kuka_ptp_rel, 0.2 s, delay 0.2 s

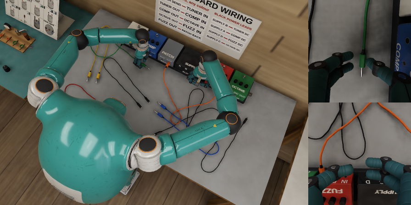R joints 85 63 -68 88 90 -88 -50, 529 -255 933, 0 0 -100, -8 100 0, 19, tips 0 -19 129, 12 18 130, -12 18 131. L joints 84 35 -68 76 -102 88 48, 536 84 854, 0 0 -100, 99 -16 0, 22, tips 0 20 146, 12 -19 147, -12 -19 147. Torso joints 467. Base. Camera -142 -321 2087, 37 17 -91, 49 -87 4

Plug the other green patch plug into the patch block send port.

R: PTP_REL {A1 0.01, A2 -0.06, A3 -0.01, A4 -0.14, A5 0.00, A6 0.00, A7 -0.09}
R: GRIP(19.6)
L: PTP_REL {A1 -0.18, A2 -0.25, A3 -0.14, A4 -0.45, A5 -0.17, A6 -0.30, A7 -0.22}
L: GRIP(22.7)
